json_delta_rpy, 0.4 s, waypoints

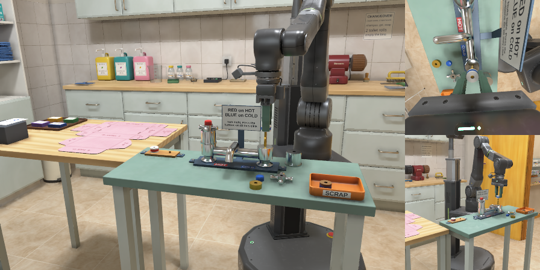R 376 -290 948, 0 0 -100, -91 42 0, 27. Camera 1239 -562 1175, -96 10 -27, 11 99 -3

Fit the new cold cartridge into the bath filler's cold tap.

{"arm": {"position": {"x": 0.3, "y": -0.5, "z": -44.1}, "rotation": {"roll": 0.1, "pitch": 0.0, "yaw": 0.0}, "grip": 0.14}}
